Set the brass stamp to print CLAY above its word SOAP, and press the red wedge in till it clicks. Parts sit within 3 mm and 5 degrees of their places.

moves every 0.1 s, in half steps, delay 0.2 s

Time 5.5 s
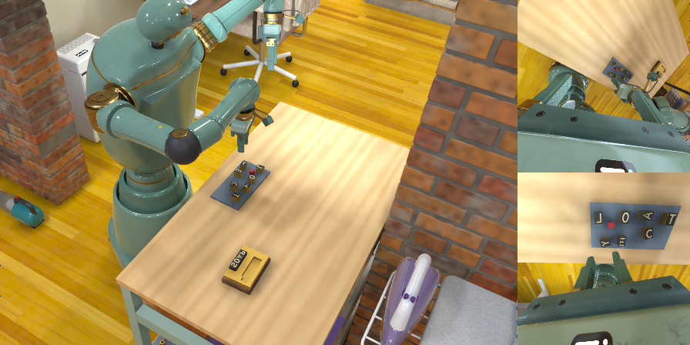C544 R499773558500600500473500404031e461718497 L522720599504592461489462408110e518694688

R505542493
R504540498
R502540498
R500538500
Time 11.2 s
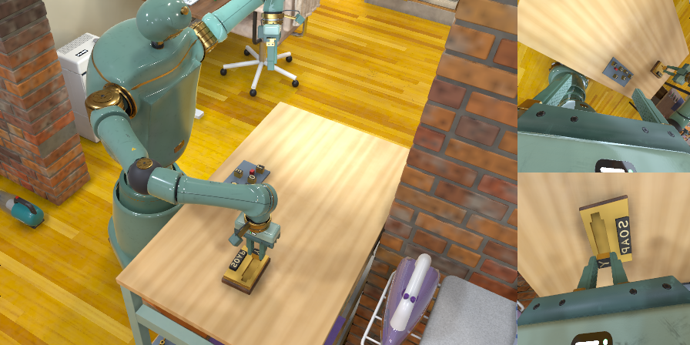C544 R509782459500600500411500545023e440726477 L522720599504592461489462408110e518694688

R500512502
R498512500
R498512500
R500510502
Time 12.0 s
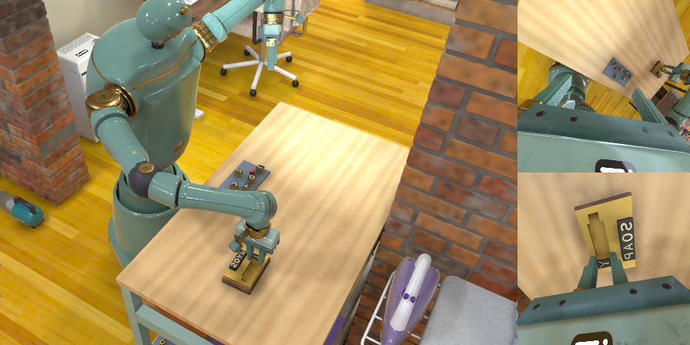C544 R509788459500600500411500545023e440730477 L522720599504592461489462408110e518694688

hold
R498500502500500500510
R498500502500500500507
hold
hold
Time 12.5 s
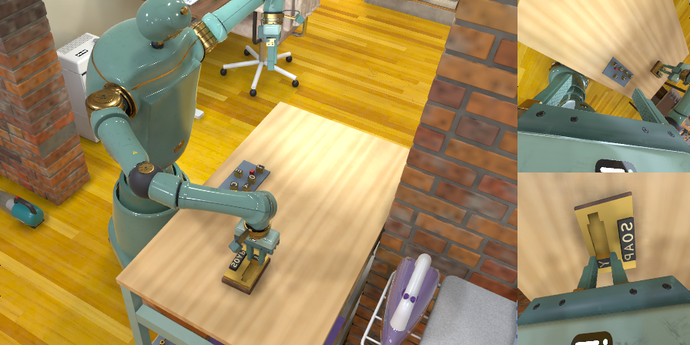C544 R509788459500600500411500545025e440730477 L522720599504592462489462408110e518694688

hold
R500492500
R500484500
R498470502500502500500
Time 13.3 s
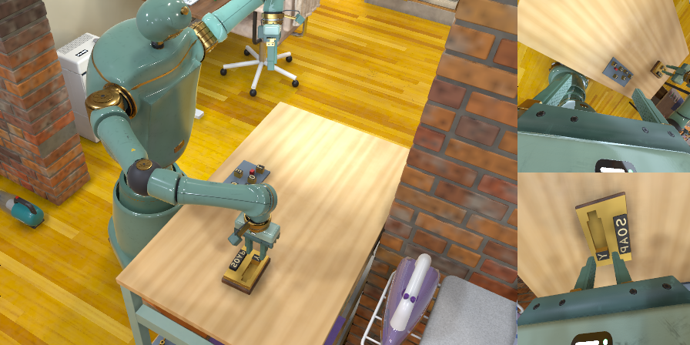C544 R509782460500600500413500549030e439727477 L522720599504592461489462408110e518694688

R490498594502564500500e485520492
R491498604502572502500e496524498
R490500608502574502500
R490502610502574502500
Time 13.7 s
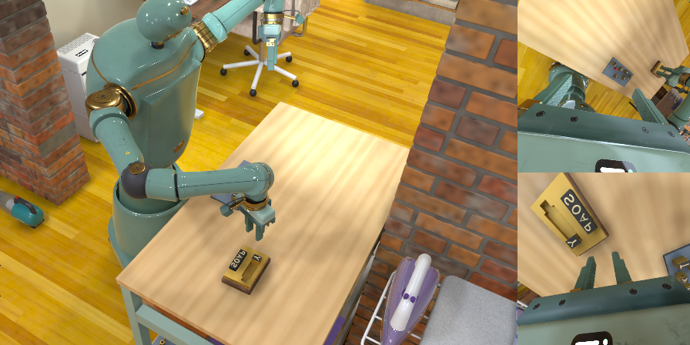C544 R508780478500600499439501580030e436728475 L522720599504592462489462408110e518694688

R490502610502574502500
R490502612502574500500
R490500610502574500500
R492502606502572502500
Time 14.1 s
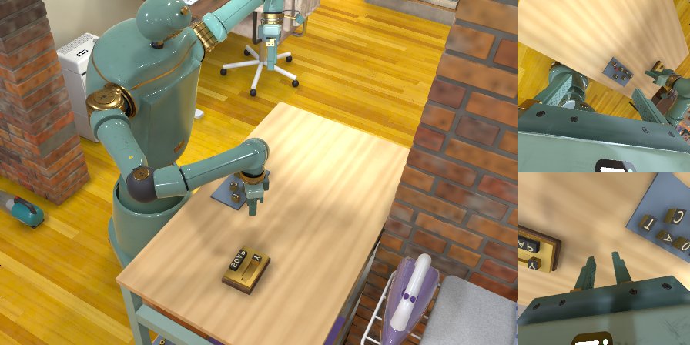C544 R506780501500600499492501600030e438733477 L522720599504592462489462408110e518694688

R491504600502568502500
R493506583502556500500
R495506561502542500500e524508519
R496506535502524502500e513496509
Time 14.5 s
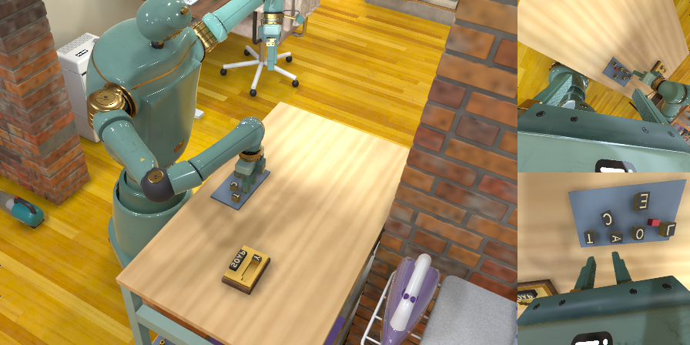C544 R504781524500600500544500590030e446739482 L522720599504592462489462408110e518693688

R498504514500510500500e506494503
hold
hold
hold
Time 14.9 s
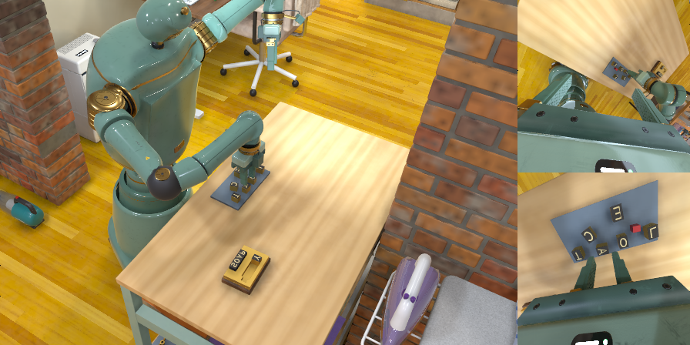C544 R503782530500600500558500582030e449740485 L522720599504592462489462408110e518694688

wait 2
R498502500
R496508498
R496518498
R498528498
R498530500
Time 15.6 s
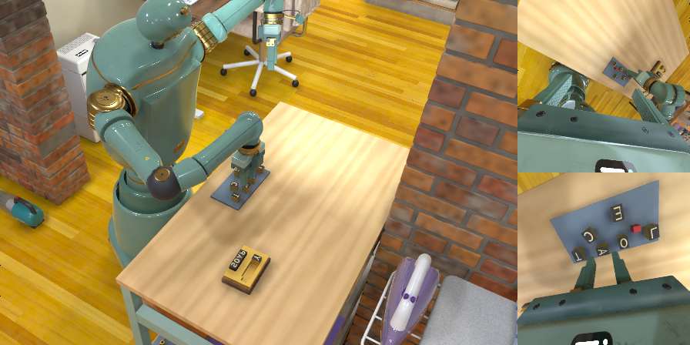C544 R503783530500600500557500582030e449740485 L522720599504592461489462408110e518694688

R498528500
R500520500
R500510500
hold
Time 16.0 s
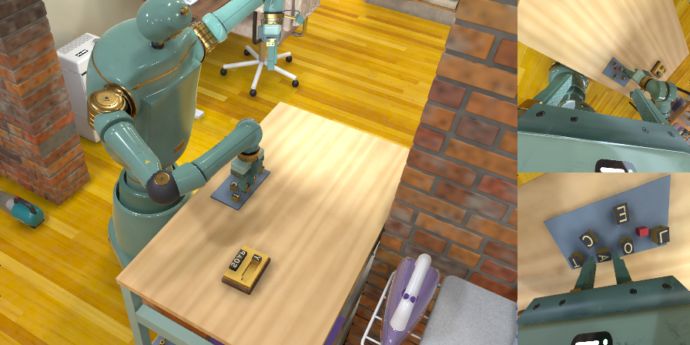C544 R502789530500600500557500582030e448744485 L522720599504592461489462408110e518694688

hold
R500500500500500500470
hold
hold
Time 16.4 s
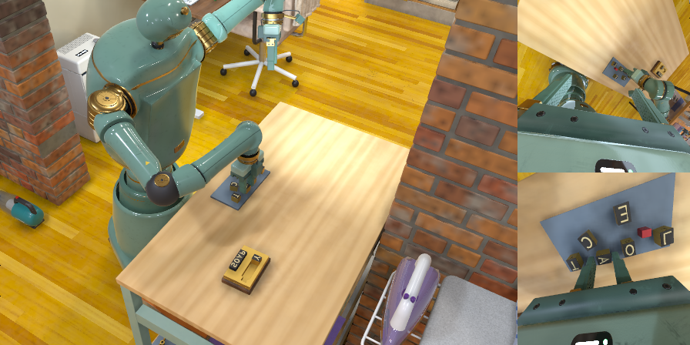C544 R503791530500600500557500582030e448745485 L522720599504592461489462408110e518694688

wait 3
R498490500
R498478500
R500456500
R500440498500504500500
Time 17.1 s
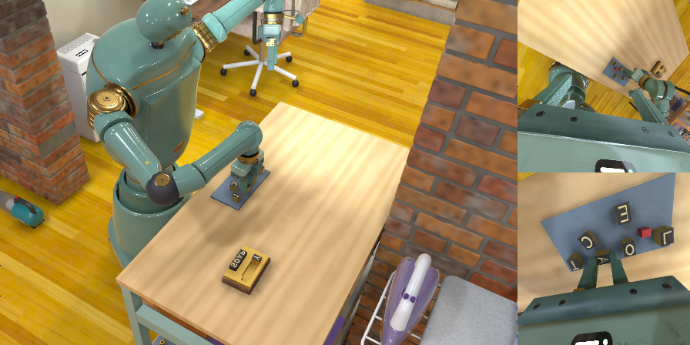C544 R503790530500600500557500582023e448744485 L522721599504592461489462408110e518694688

R498450482502512502500
R500470462502520502500
R502484431500536500500
R506494407498550500500
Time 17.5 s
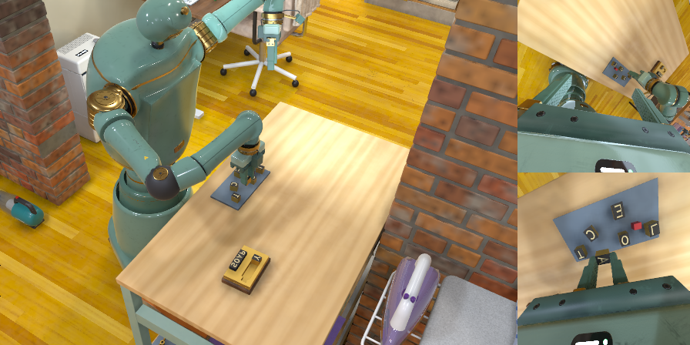C544 R503780528500600500561500579023e448738484 L522720599504592461489462408110e518694688

R506498391500560500500
R505500383500564500500
R505498383500564500500
R505498383498564498500
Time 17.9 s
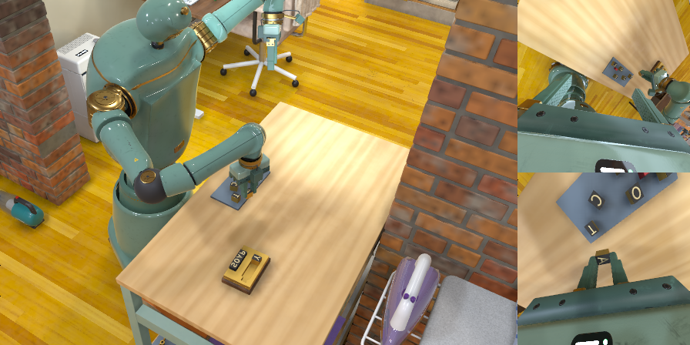C544 R504778509500600501585500553023e441737478 L522720599504592461489462408110e518694688

R505498383498564498500
R505500383498564500500
R505502383498562500500
R506504389498560498500e510482503
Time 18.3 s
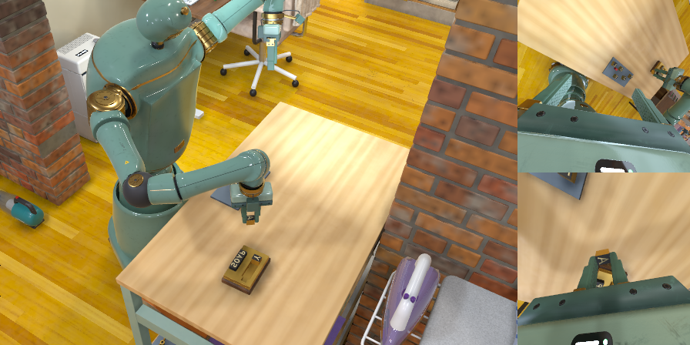C544 R505778483500600501600500506023e435736475 L522720599504592461489462408110e518694688

R506504409498550498500e515482506
R505504435498536498500
R502506466498518500500
R502504486498508500500
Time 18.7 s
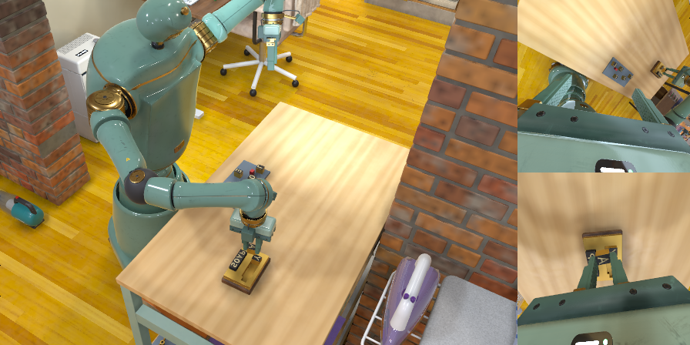C544 R507780459500600501593501463023e437733476 L522720599504592461489462408110e518694688

R502502496
hold
R500500502
hold
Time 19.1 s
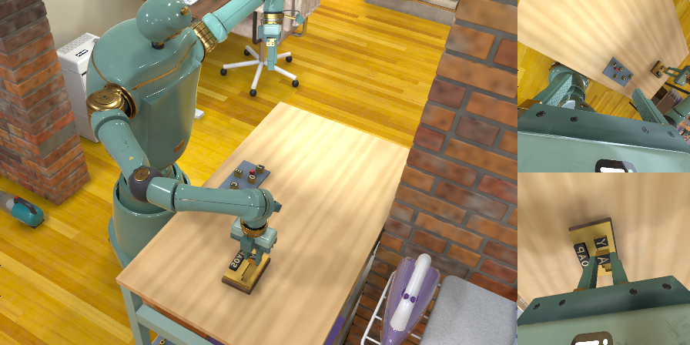C544 R507781454500600500589500454023e439733477 L522720599504592461489462408110e518694688

hold
hold
R498502502
R500506502498500500500
R500510502
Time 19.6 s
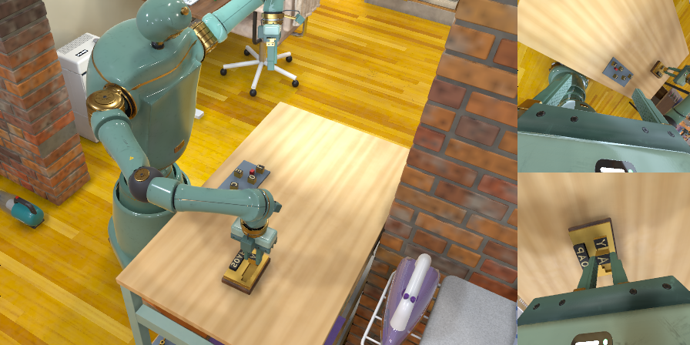C544 R507781454500600500589500454023e439734477 L522720599504592461489462408110e518694688

R500512502
R498514500
R498514500
R500512502
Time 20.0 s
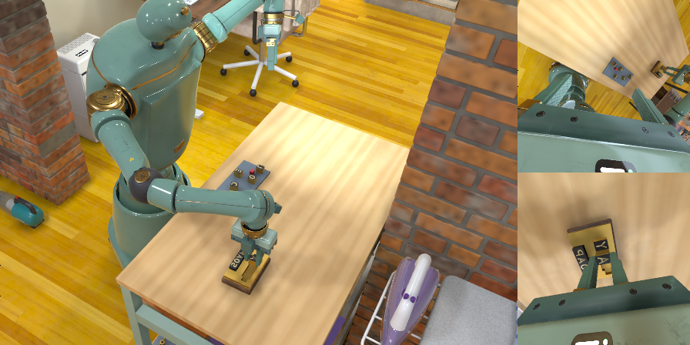C544 R507784455500600499589500454023e439735477 L522720599504592461489462408110e518694688

R500510502
R500510502
R500508502
R500506502
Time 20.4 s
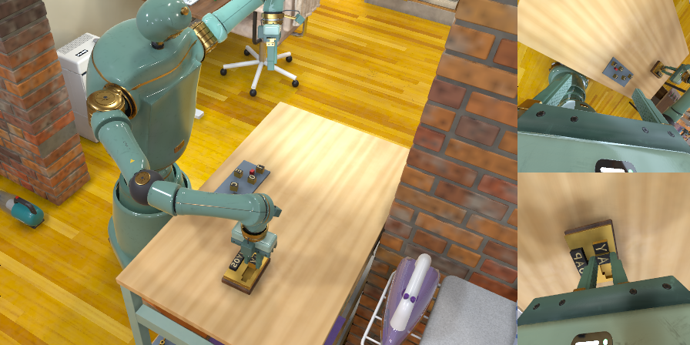C544 R507787455499600499589500454023e439737477 L522720599504592461489462408110e518694688

R500504502
hold
hold
R498504502500500500510
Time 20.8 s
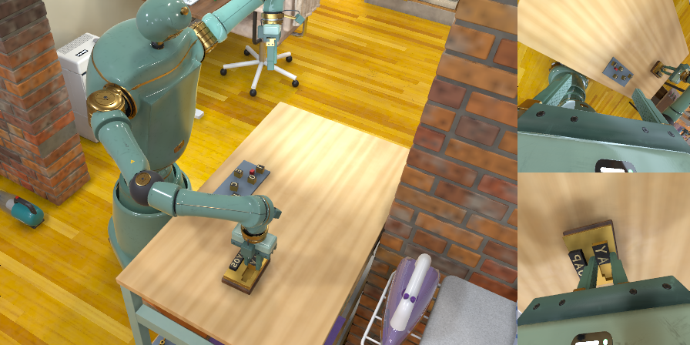C544 R507788455500600499589500454023e439737478 L522720599504592461488462408110e518694688

R498504502500500500507
hold
R500498500
hold
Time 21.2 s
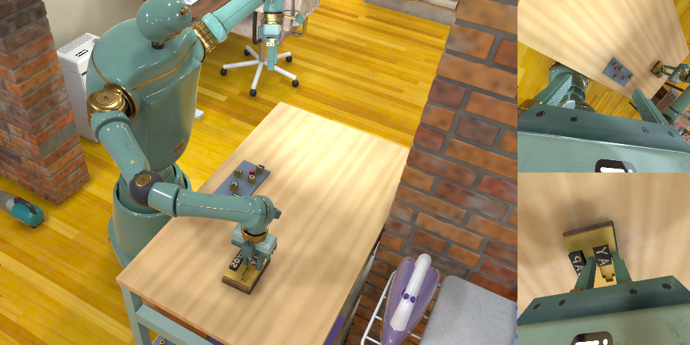C544 R507789455499600499589500454030e439738478 L522721599504592462489462408110e518694688

R500492500
R498484500
R498470504
R499462510
R500468532
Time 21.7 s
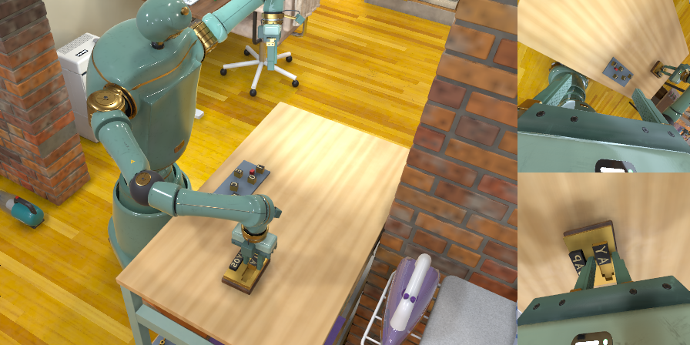C544 R507787455499600499589500454030e439737477 L522720599504592461489462408110e518694688

R502480556
R506492586502498500500
R506498610
R506500622
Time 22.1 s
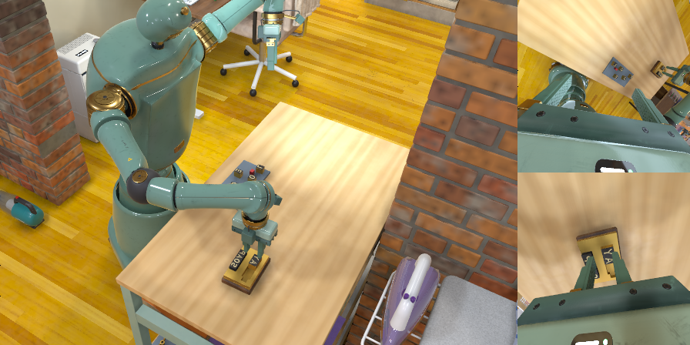C544 R508781462500600498589499454030e438734476 L522720599504592462489462408110e518694688

R506500626e517506510
R506500628502498502500
R508500628
R508500626
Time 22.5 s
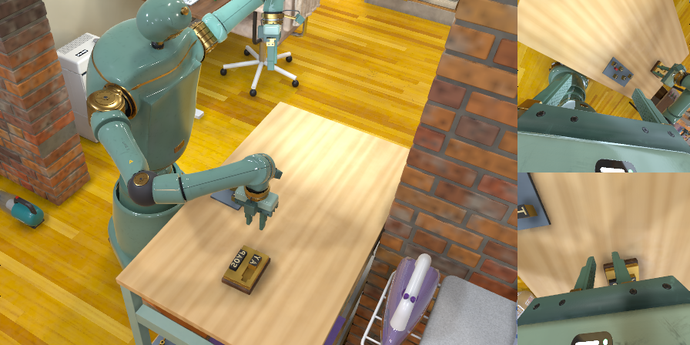C544 R509781487500600498589499455030e439737477 L522720599504592462489462408110e518694688

R506500628e546500533
R506500628e551498539
R506500626502498500500
R508504624e554502552
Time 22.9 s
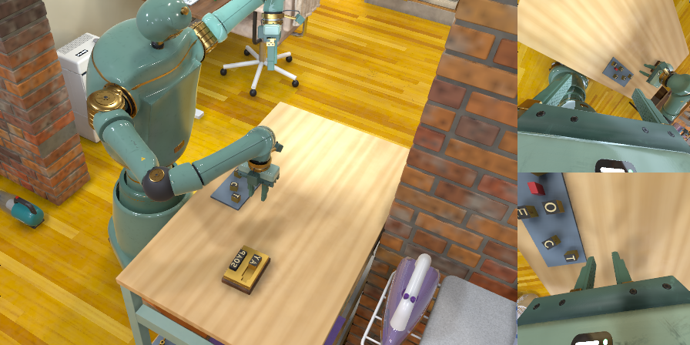C544 R511781515500600499590499456030e448738484 L522720599504592462489462408110e518693688

R507506616e553498557
R504506594
R504506570
R502506540
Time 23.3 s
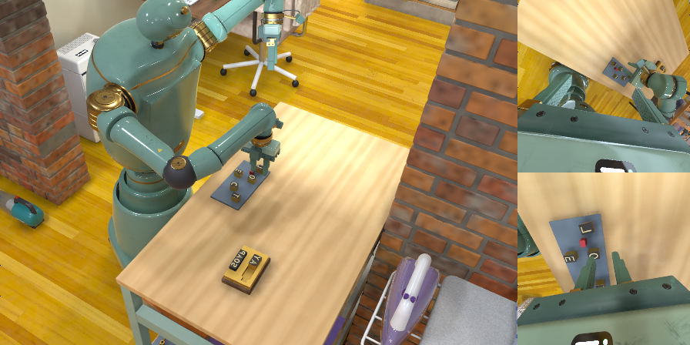C544 R512781542500600499590499456030e460738495 L522720599504592462489462408110e518693688

R500506516
hold
hold
hold
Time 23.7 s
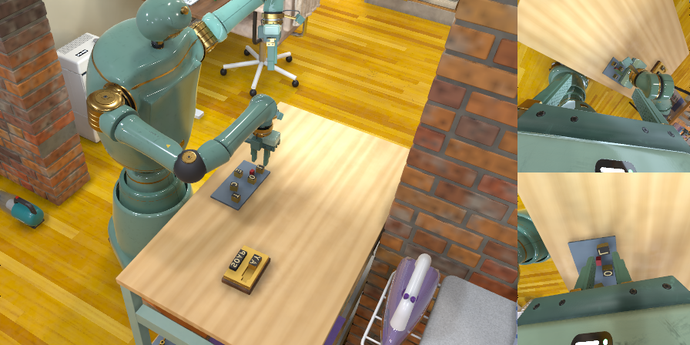C544 R513783552500600500590500456030e464739501 L522720599504592462489462408110e518693688

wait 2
R500502500
R500506500500498500500
R500516500
R500524500
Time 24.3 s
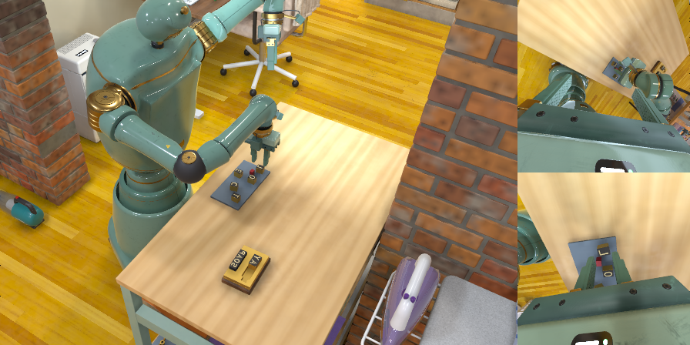C544 R513783552500600500590500456030e464739501 L522720599504592461489462408110e518693688

R500528500
R500526500
R500516500
R498508500
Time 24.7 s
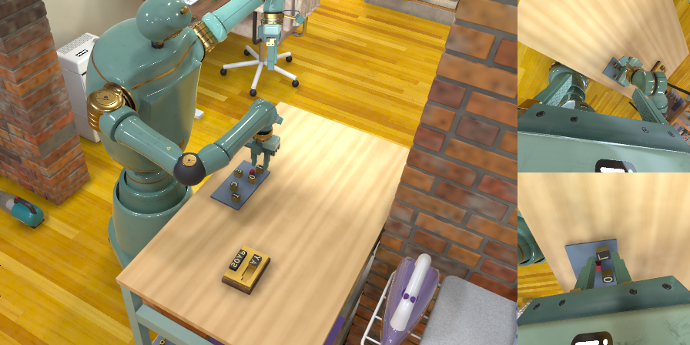C544 R513788552500600500590500457030e463742501 L522720599504592461489462408110e518693688

R498504500
hold
hold
R498498500500500502470
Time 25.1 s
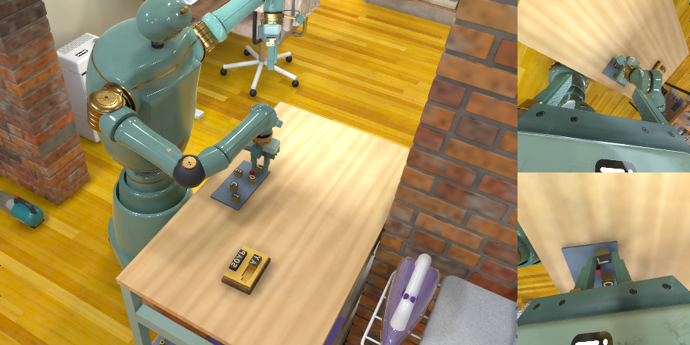C544 R513791552500600500590500457030e463744501 L522720599504592461489462408110e518693688

hold
R500498500500500500500
hold
hold
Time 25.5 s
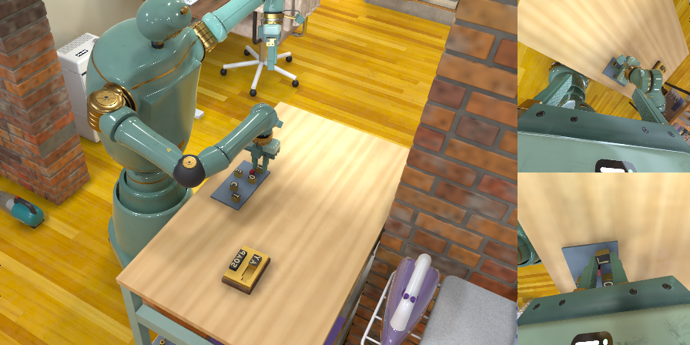C544 R513791552499600500590501457023e463744501 L522720599504592461489462408110e518693688

hold
R498490502
R498478502
R498456500
R498442496
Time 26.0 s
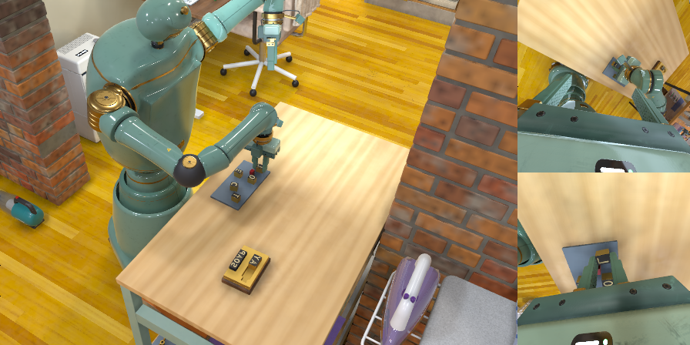C544 R513789552500600500590500457023e463744501 L522720599504592461489462408110e518693688

R498450480
R496470462
R494486432
R492494406500502500500
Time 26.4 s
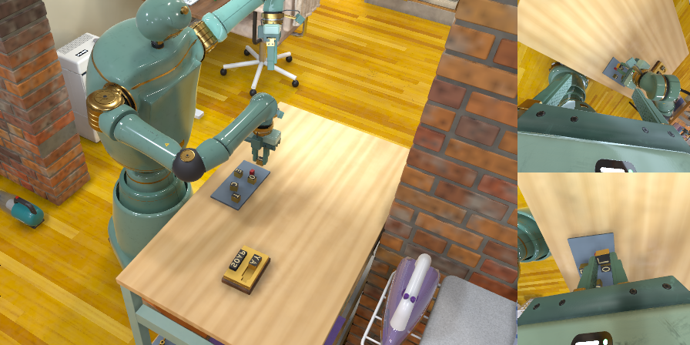C544 R513779549500600500590500457023e463737500 L522720599504592461489462408110e518693688

R490498390
R489498384
R489498383
R489498383500502498500
